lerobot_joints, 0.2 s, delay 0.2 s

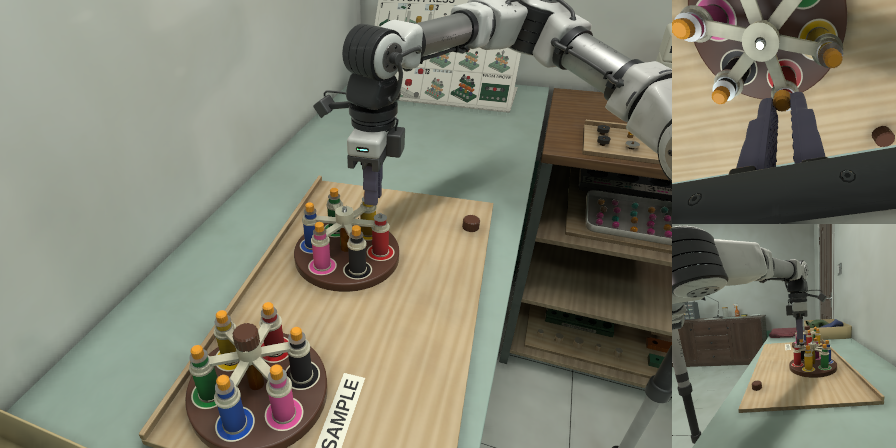R joints 43 103 -81 111 -76 93 -118, 677 114 144, 1 0 -100, 14 -99 0, 13. Torso joints 523. Base. Camera 406 742 576, 39 -71 -58, -89 -45 -5
{"j1.pos": 42.6, "j2.pos": 102.6, "j3.pos": -81.3, "j4.pos": 111.3, "j5.pos": -75.5, "j6.pos": 93.2, "j7.pos": -117.8, "grip.pos": 12, "t1.pos": 522.9, "forward.pos": 0.0, "left.pos": 0.0, "turn_left.pos": 0.0}

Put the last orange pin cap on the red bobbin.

{"j1.pos": 44.1, "j2.pos": 101.8, "j3.pos": -81.7, "j4.pos": 115.4, "j5.pos": -75.7, "j6.pos": 92.3, "j7.pos": -115.5, "grip.pos": 0, "t1.pos": 522.9, "forward.pos": 0.2, "left.pos": 0.1, "turn_left.pos": 0.0}
